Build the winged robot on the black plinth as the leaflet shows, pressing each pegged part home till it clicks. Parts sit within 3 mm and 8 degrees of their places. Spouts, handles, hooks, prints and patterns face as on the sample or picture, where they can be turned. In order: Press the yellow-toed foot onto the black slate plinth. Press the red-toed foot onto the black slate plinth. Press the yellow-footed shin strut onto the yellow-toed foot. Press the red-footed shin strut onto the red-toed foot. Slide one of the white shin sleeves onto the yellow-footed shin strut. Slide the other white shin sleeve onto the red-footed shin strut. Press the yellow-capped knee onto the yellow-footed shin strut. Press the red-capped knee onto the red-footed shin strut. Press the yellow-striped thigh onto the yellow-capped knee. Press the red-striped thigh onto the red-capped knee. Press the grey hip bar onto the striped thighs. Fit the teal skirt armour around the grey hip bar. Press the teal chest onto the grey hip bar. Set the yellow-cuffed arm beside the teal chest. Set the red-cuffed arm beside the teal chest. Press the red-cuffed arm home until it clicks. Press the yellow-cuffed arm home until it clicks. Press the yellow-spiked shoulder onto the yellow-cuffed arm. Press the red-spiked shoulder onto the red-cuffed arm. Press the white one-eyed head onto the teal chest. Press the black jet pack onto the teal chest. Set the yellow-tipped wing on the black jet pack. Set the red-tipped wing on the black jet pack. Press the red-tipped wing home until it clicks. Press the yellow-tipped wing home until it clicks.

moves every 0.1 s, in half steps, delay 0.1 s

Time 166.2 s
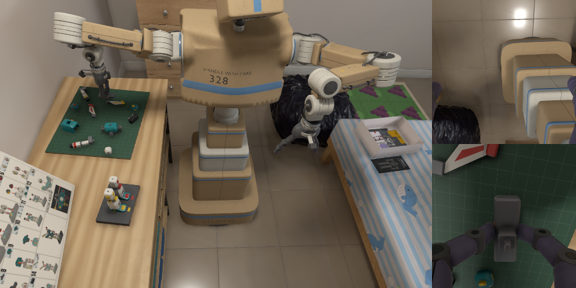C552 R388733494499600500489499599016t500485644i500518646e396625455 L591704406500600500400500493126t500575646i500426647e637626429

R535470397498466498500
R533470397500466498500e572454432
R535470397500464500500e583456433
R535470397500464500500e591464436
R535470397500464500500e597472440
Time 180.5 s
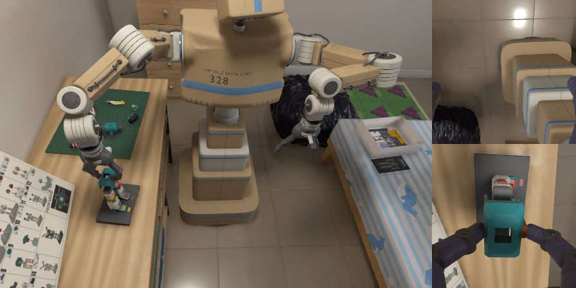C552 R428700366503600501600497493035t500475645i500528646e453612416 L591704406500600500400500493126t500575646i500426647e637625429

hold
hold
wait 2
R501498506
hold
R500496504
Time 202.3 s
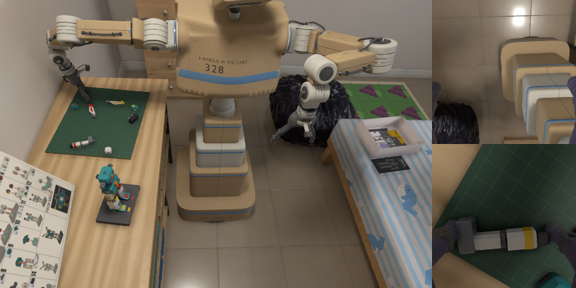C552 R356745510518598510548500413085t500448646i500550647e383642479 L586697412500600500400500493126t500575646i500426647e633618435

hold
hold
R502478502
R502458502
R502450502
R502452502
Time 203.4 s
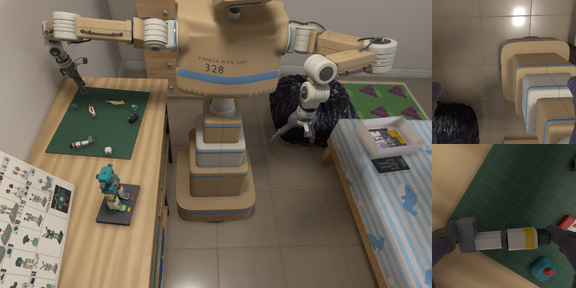C552 R356735510518598510548500412084t500449646i500551647e383637476 L586697412500600500400500493126t500575646i500426647e632618435

B508511500
B517521500
B526532500
B532540501
B535546501
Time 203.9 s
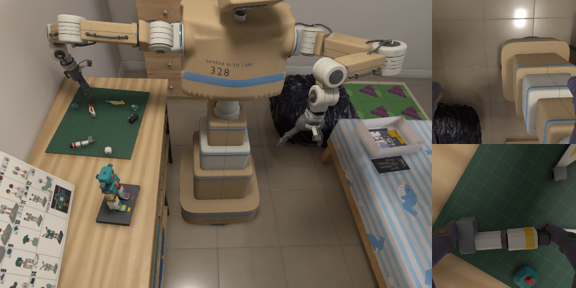C552 R364735504518598510548500413084t500449646i500551647e392636470 L594696407500600500400500493126t500575646i500426647e642618430

B537549501
B536547500
B534544500
B528535501
B520525501
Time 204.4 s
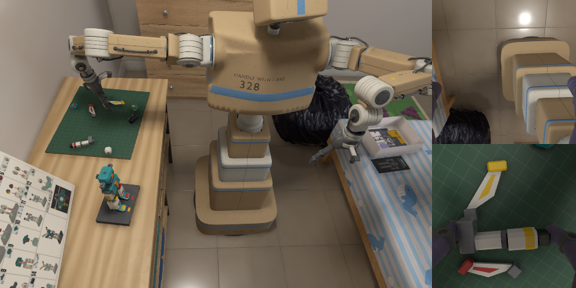C552 R391735486518598510549500413084t500449646i500551647e418636453 L621697389500600500400500493126t500575646i500426647e667618413

B512515500
hold
hold
hold
hold
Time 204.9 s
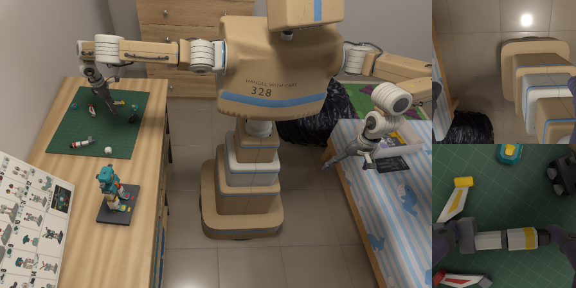C552 R398735482518598510549500413084t500449646i500551647e425637448 L628697385500600500400500493126t500575646i500426647e674618408

hold
hold
hold
hold
hold
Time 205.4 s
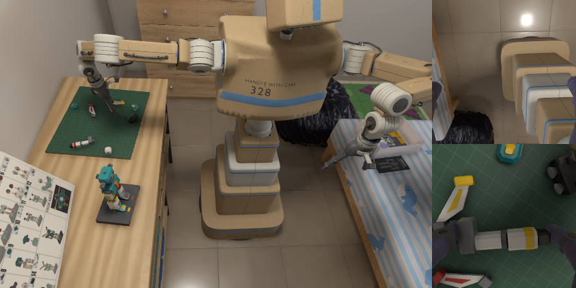C552 R398735481518598510549500413084t500449646i500551647e425636448 L628697384500600500400500493126t500575646i500426647e674618408

hold
hold
hold
Re497514492
hold
Re500518498
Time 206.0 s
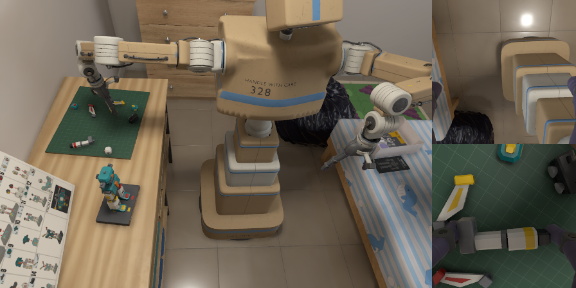C552 R397735481518598511549501413084t500449646i500551647e425637447 L628697385500600500400500493126t500575646i500426647e674618408

Re498520496
hold
Re498516498
hold
Re502516500
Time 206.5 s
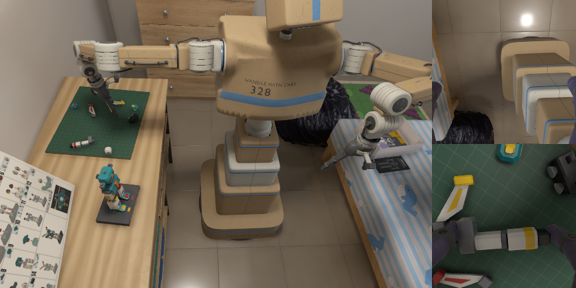C552 R397735481518598510549500413084t500449646i500551647e425642446 L628697384500600500400500493126t500575646i500426647e674618408

hold
Re500516500
hold
Re500518500
R504482496
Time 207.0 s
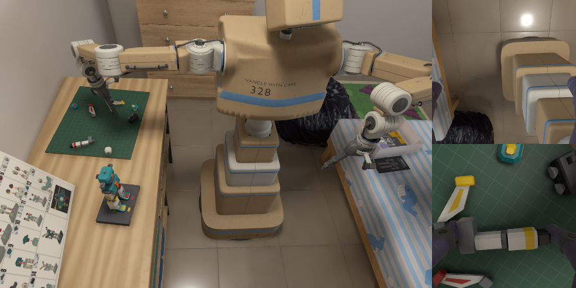C552 R397735481518598510549500413084t500449646i500551647e425645446 L628697384500600500400500493126t500575646i500426647e674618408

R507460487500498504500
R515444461501496508500e520486424
R520440434503494514500e531472389
R525438414506490520500e549474367
R528438405506488524500e567490366
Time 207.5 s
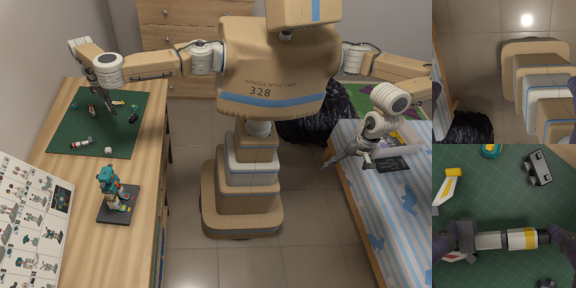C552 R400724471510599512551506414084t500449646i500551647e428644431 L628697384500600500400500493126t500575646i500426647e674619408

R530444407508488523500e582496377
R530450405506488526500
R528450405508488525500
R530450405508488525500
R530448405510486527500
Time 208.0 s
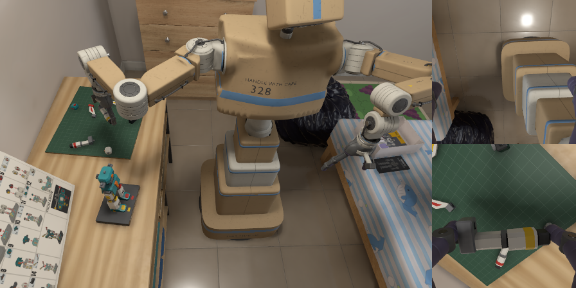C552 R406710445485597520557525422084t500449646i500551647e451643399 L628697384500600500400500493126t500575646i500426647e674618408

R530448403511486529500
R530448401513486529500
R528450405512486527500
R528452405513486529500
R528452407513486529500
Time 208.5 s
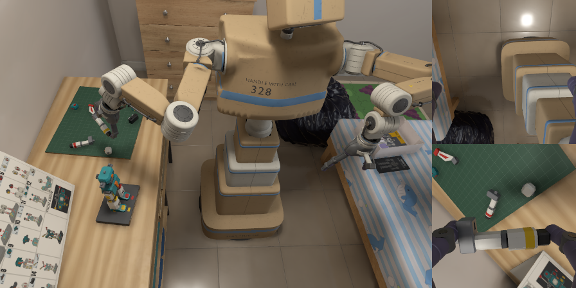C552 R413697419457587526557548433084t500449646i500551647e486646383 L628697384500600500400500493126t500575646i500426647e674618408

R530450405515486531500
R530450403517486531500
R528450403517486531500
R526450405517486531500
R526452405515488531500
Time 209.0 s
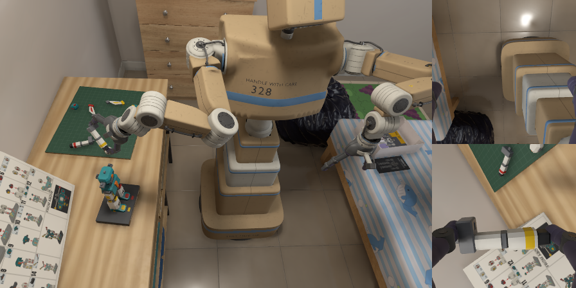C552 R420684393432567530548571449084t500449646i500551647e514653385 L628697384500600500400500493126t500575646i500426647e674618408

R526452405517488531500
R526450405516490529500
R524452408516490527500
R524458406516490527500
R524466404516490529500
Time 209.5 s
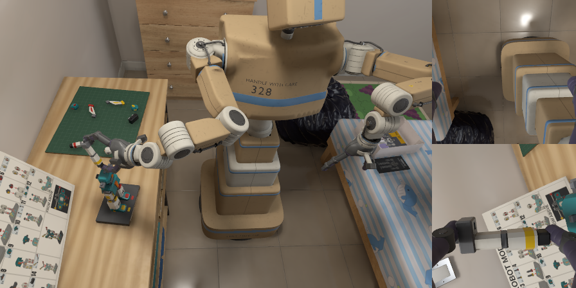C552 R426671368415542531530589465084t500449646i500551647e522652387 L628697384500600500400500493126t500575646i500426647e674618408

R521498414514492527500
R516544430514492525500
R510582457514492523500
R505604484514492521500e466564501
R498612504514494519500e477580508
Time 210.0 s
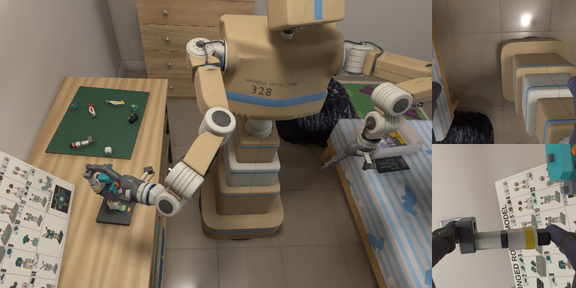C552 R431679349406516530510597480084t500449646i500551647e513651385 L628697384500600500400500493126t500575646i500426647e674618408

R493604515513496517500e475576512
R490582525509498513500e485562515
R487552531
R488528527500498502500
R495508514
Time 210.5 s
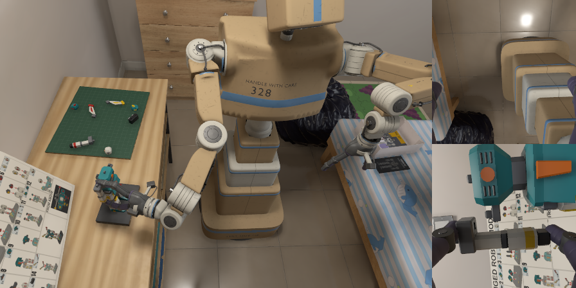C552 R428701353404503529499599488084t500449646i500551647e509668388 L628697384500600500400500493126t500575646i500426647e674618408

R499498506500498500500
hold
hold
R501498506
R499500510
R499500512
